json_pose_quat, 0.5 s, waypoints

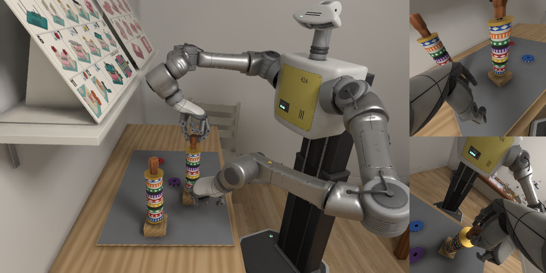R 550 2 1140, 0 0 -100, -93 36 0, 22, tips 15 32 134, 26 70 135, 6 70 135, -11 44 69. L 549 141 964, -24 -25 -94, -79 61 4, 38, tips 13 -13 128, 16 -89 130, 7 -47 80, -11 -44 71. Base. Camera 882 816 1569, -38 -82 -44, -92 40 5
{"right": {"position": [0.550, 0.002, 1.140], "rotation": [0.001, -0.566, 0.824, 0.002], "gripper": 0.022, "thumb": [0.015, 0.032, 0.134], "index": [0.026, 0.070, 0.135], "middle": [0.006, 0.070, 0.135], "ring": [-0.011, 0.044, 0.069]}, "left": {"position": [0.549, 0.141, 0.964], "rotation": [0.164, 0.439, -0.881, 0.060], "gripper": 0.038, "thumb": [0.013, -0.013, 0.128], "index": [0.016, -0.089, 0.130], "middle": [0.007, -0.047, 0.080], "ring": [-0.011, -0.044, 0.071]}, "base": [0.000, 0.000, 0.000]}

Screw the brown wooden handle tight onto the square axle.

{"right": {"position": [0.550, 0.002, 1.139], "rotation": [-0.002, -0.319, 0.948, 0.000], "gripper": 0.007, "thumb": [0.016, 0.044, 0.131], "index": [0.025, 0.064, 0.134], "middle": [0.006, 0.064, 0.133], "ring": [-0.011, 0.045, 0.063]}, "left": {"gripper": 0.039, "thumb": [0.013, -0.013, 0.129]}}
